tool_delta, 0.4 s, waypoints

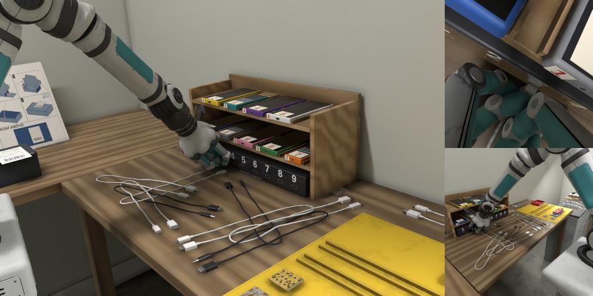R -45 450 1113, 44 82 37, 37 21 -91, 14, tips 0 -12 133, -21 7 91, 8 16 132, 14 0 115, 10 -10 116. Base. Camera 459, -2 34 94, 100 7 0

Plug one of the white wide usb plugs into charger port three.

R493506491501496495486t500507495i500500503m495490493r498492493l504507493 B500500500
